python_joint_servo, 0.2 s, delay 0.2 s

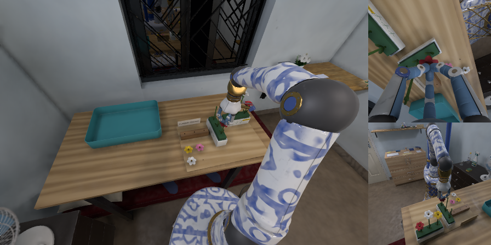R joints 22 23 27 98 -11 62 -129, 514 -8 182, 0 1 -100, -73 68 0, 1, tips 0 -8 145, 7 4 145, -8 4 145. Torso joints 475. Base. Camera 16 158 717, 66 6 -75, 9 -100 0
arm.servo_j([0.391, 0.395, 0.470, 1.712, -0.189, 1.078, -2.253])
arm.gripper.move(0.001)
arm.move_thumb(0.000, -0.008, 0.145)
arm.move_index(0.007, 0.004, 0.145)
arm.move_middle(-0.008, 0.004, 0.145)
torso.move(0.475)
base.move(0.000, 0.000, 0.000)

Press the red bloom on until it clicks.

arm.servo_j([0.387, 0.399, 0.467, 1.711, -0.195, 1.084, -2.249])
arm.gripper.move(0.016)
arm.move_thumb(0.000, -0.016, 0.149)
arm.move_index(0.013, 0.008, 0.149)
arm.move_middle(-0.013, 0.008, 0.149)
torso.move(0.474)
